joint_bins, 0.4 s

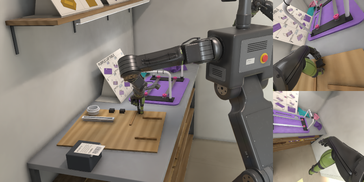R joints 52 78 -7 129 -94 104 -139, 353 -344 410, -1 0 -100, 100 -1 -1, 96, tips 15 -12 123, 21 106 124, 4 106 125, -13 107 122, -28 104 102. L joints 72 71 -111 105 37 -25 51, 440 321 29, -1 0 -100, -95 31 1, 39, tips 15 -20 125, 24 -74 125, 7 -74 125, -10 -40 66, -22 -39 59. Torso joints 463. Base. Camera -905 1011 742, 83 -41 -36, -46 -89 -5

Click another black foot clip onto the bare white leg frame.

128 128 128 128 128 128 128 255 128 128 128 128 128 128 128 128 128 128 128 128 128 128 128 127 127 128 127 127 129 128 84 128 122 128 128 133 128 128 132 128 128 128 128 128 128 128 128 128 128 128
